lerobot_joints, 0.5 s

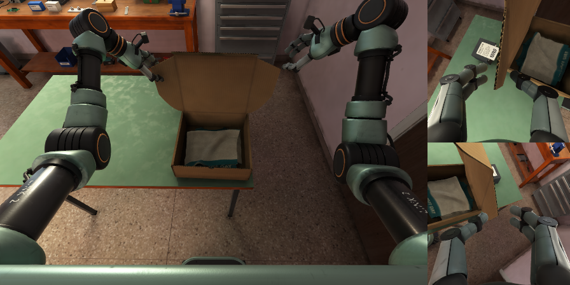R joints 51 16 83 44 -99 27, 697 -239 392, 51 46 -73, 85 -37 37, 37, tips 0 -28 146, 12 27 147, -12 27 147. L joints 58 9 60 37 -95 23, 734 202 317, 36 -49 -79, -91 -37 -18, 39, tips 0 29 145, 12 -27 147, -12 -28 147. Torso joints 761. Base. Head 0 54. Camera 128 0 732, 58 0 -81, 0 -100 0
{"right_j1.pos": 51.3, "right_j2.pos": 16.3, "right_j3.pos": 83.5, "right_j4.pos": 43.6, "right_j5.pos": -99.3, "right_j6.pos": 27.2, "right_grip.pos": 30, "right_thumb_x.pos": 0.0, "right_thumb_y.pos": -27.8, "right_thumb_z.pos": 145.6, "right_index_x.pos": 11.5, "right_index_y.pos": 26.9, "right_index_z.pos": 147.0, "right_middle_x.pos": -11.5, "right_middle_y.pos": 26.8, "right_middle_z.pos": 146.7, "left_j1.pos": 57.6, "left_j2.pos": 9.1, "left_j3.pos": 59.7, "left_j4.pos": 36.9, "left_j5.pos": -94.9, "left_j6.pos": 22.6, "left_grip.pos": 31, "left_thumb_x.pos": 0.0, "left_thumb_y.pos": 28.7, "left_thumb_z.pos": 145.3, "left_index_x.pos": 11.5, "left_index_y.pos": -27.4, "left_index_z.pos": 146.9, "left_middle_x.pos": -11.5, "left_middle_y.pos": -27.6, "left_middle_z.pos": 146.7, "t1.pos": 761.2, "forward.pos": 0.0, "left.pos": 0.0, "turn_left.pos": 0.0, "pan.pos": 0.1, "tilt.pos": 54.4}

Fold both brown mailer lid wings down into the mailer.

{"right_j1.pos": 55.5, "right_j2.pos": 13.1, "right_j3.pos": 69.4, "right_j4.pos": 41.3, "right_j5.pos": -98.5, "right_j6.pos": 21.9, "right_grip.pos": 30, "right_thumb_x.pos": 0.0, "right_thumb_y.pos": -27.1, "right_thumb_z.pos": 145.6, "right_index_x.pos": 11.5, "right_index_y.pos": 27.0, "right_index_z.pos": 146.9, "right_middle_x.pos": -11.5, "right_middle_y.pos": 26.9, "right_middle_z.pos": 146.7, "left_j1.pos": 57.5, "left_j2.pos": 9.1, "left_j3.pos": 59.8, "left_j4.pos": 37.0, "left_j5.pos": -94.9, "left_j6.pos": 22.6, "left_grip.pos": 31, "left_thumb_x.pos": 0.0, "left_thumb_y.pos": 28.8, "left_thumb_z.pos": 145.3, "left_index_x.pos": 11.5, "left_index_y.pos": -27.5, "left_index_z.pos": 146.9, "left_middle_x.pos": -11.5, "left_middle_y.pos": -27.2, "left_middle_z.pos": 146.7, "t1.pos": 761.2, "forward.pos": 0.1, "left.pos": 0.0, "turn_left.pos": 0.0, "pan.pos": 0.0, "tilt.pos": 54.4}
